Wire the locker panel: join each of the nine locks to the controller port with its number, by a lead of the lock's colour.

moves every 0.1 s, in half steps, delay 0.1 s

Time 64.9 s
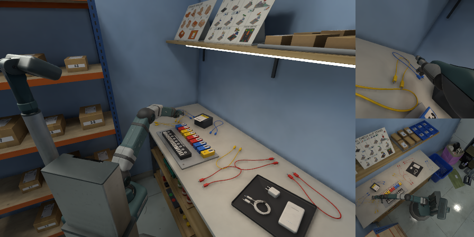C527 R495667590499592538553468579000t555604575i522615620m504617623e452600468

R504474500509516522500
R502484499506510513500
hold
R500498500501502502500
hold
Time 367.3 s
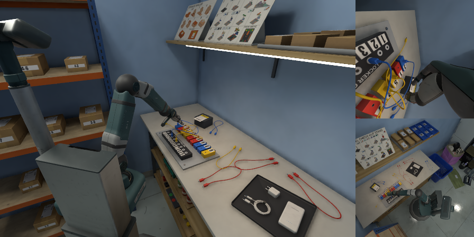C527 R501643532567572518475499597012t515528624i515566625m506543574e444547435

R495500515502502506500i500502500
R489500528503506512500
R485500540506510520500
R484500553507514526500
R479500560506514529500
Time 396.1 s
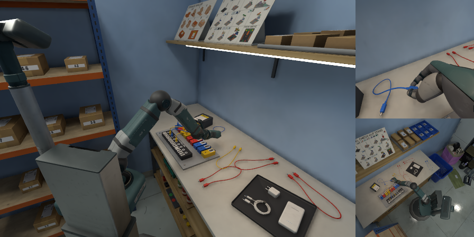C527 R559661516513556581598503482000t515537624i516560625m507545563e476566439

R465502396497510499500
R465502396498512501500
R465502396498514501500
R468502397498514501500
R468502397500514500500
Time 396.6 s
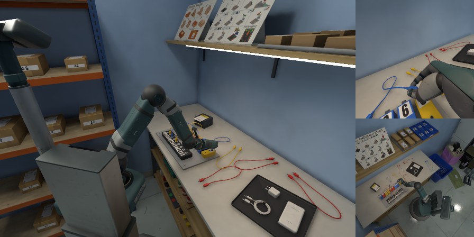C527 R549661485523557579596502470000t515537624i516560625m507545563e471556428

R467504398500516500500
R468512404498516501500
R473520413498514501500
R480536430500512500500
R484550449500510500500
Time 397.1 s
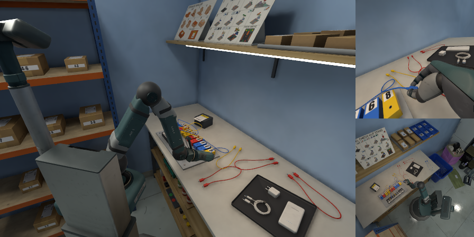C527 R541663458534557574590502457000t515537624i516560625m507545563e469552419

R491558468
R495556482500504500500
R498544489498502501500
R500530496497500502500
R502514499489496505500t503514496
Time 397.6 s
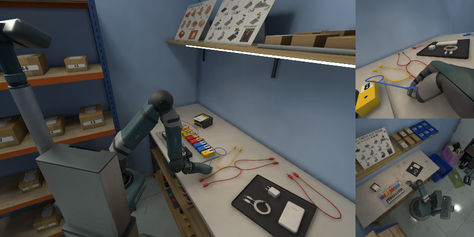C527 R538677450538558572588502453000t515537624i516560625m507545563e481561420

R503502501484492508500
R501496502478490509500
R501496502476486510500
R504496502474486512500
R504496502476484510500
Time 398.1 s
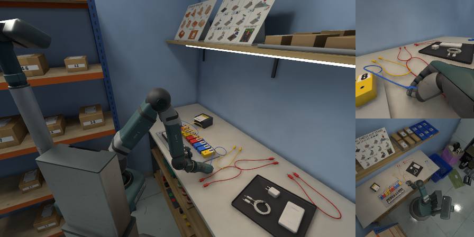C527 R538678450528571565591501459000t516537624i516559625m507545563e477557419

R502496503476484510500
R502498503476482508500
R502498503476482508500
R502498503478480507500
R502500503477480505500
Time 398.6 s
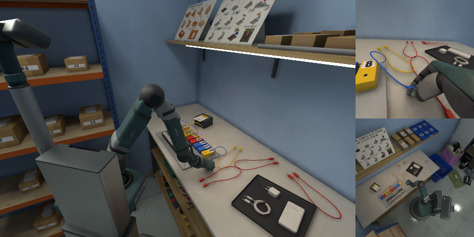C527 R539678450512586550597501474000t517537624i516559625m507545563e472553417

R502500503479478504500
R503500505479478504500
R503500505479478501500
R500500504481476500500
R500500504481476500500t499514495
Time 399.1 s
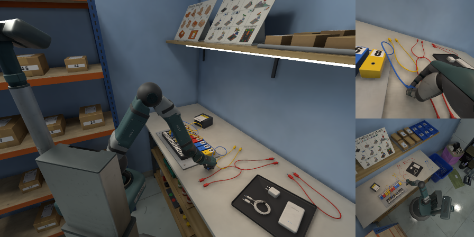C527 R539678451502594535600501492000t517537624i516559625m507545563e470552417

R500502504481476500500
R502502506483476499500
R500502504482476497500
R499502506482474497500
R499502506483474496500
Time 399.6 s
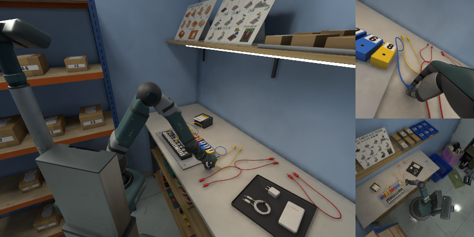C527 R539678451497598517599501514000t517537624i516559625m507545563e469552418

R498502504483476496500
R498502504483476496500
R498502504484474493500
R498502504484474493500
R498502504486476492500
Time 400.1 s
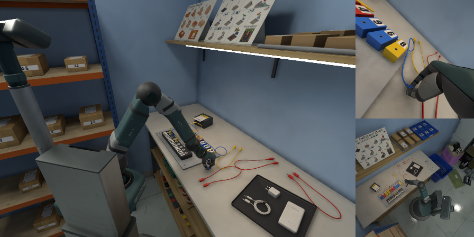C527 R539678451500600499592501539000t517537624i516559625m507545563e469552419

R498502504485476491500t498514495
R498502504485474491500
R497502502485474491500
R497502502486476490500
R497502502488476489500
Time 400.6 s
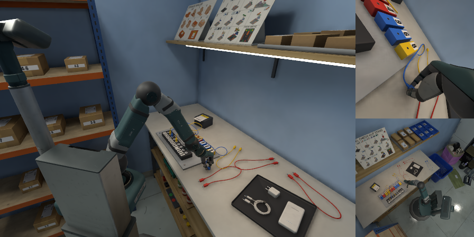C527 R539678452509598485580501560000t516537624i516560625m507545563e468551420

R497502502487476487500
R497502502487476487500
R497502502487476487500
R496504500486476485500
R496504500488478484500
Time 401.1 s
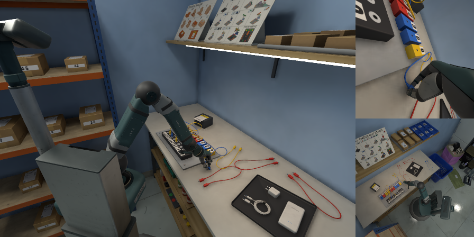C527 R538678452525594477565501576000t516537624i516560625m507545563e468551420

R496502500489478483500
R496504500488478481500
R496504500488480481500
R496504500488480481500
R494504499489482479500
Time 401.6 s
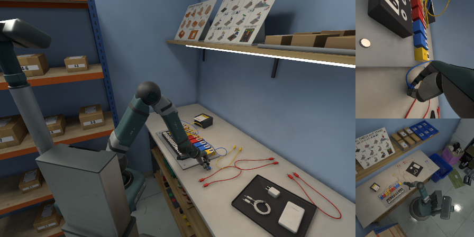C527 R538678452545585474548501588000t515537624i516560625m507545563e468552422

R494504499491482478500
R496504500490484476500
R497504499490484476500
R497504499492486476500
R496504498493488478500
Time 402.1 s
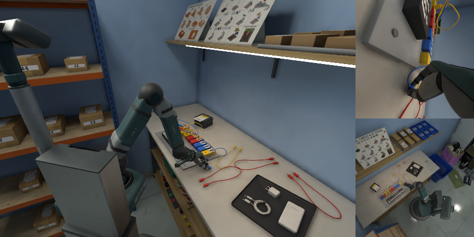C527 R538678452566571476533502594000t514537624i516560625m507545563e471554424

R497502499496494486500
hold
hold
R500500500500500500500
hold
hold
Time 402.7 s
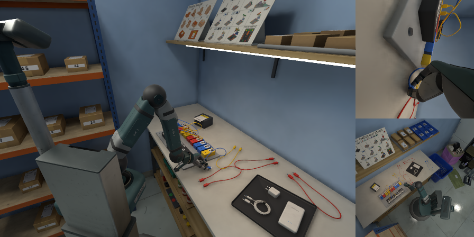C527 R537678452575563477528501596000t514537624i516560625m507545563e473556425

R500502500498498497500
R500502500498496494500
R500502500500498496500t503513495i503485494
hold
hold
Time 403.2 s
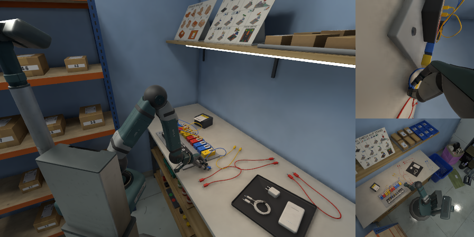C527 R537678452577560478527501596000t514537624i516560625m507545563e474557426

R500494500
R503488501
R507476500
R514464500
R520452502500502500500
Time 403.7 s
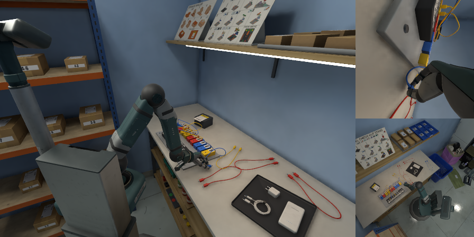C527 R539675452577560478527501596000t515536624i517559625m507545563e472555425

R528442506
R538434512501502497500
R549428518
R562428527502500496500
R571432533503500493500t503515495
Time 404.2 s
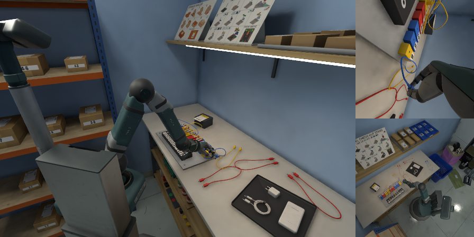C527 R549657455577559477528501596000t514536624i517559625m507545563e462548419

R577436536503500493500i501487496
R578438538502500496500
R579438540504500495500
R578438541503500493500
R578438541503500493500
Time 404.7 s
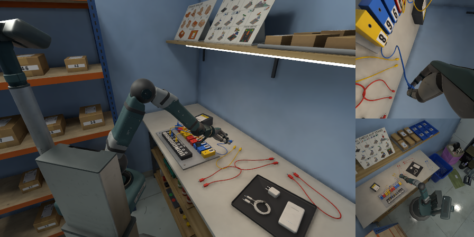C527 R570640466580556478529497596000t515537624i516559625m507545563e463549419

R578438541503500493500
R575436540503500493500
R570432543505498492500
R559426548505498490500
R548422550506496487500
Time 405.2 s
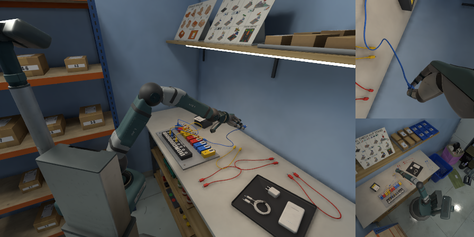C527 R591622477583552480528492596000t515537624i516559625m507545563e470554423

R535416551508496483500
R526412552510494482500
R520412554510494482500
R518412555510494482500
R518416550508494483500
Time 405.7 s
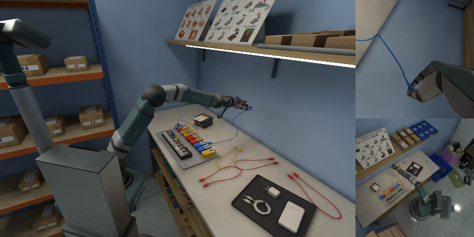C527 R600598491591540487522481596000t515537624i516559625m507545563e473557427

R517422549509496485500
R515432543508496486500
R512442535507496489500
R508454528505498490500
R505464523505498492500
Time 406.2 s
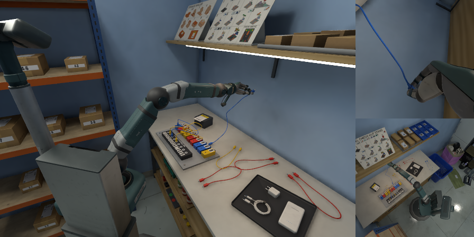C527 R605578502595530493515472595000t515537624i516559625m507545563e476561431

R503476517504498495500
R504486510
R502494503501500497500
hold
R498500501
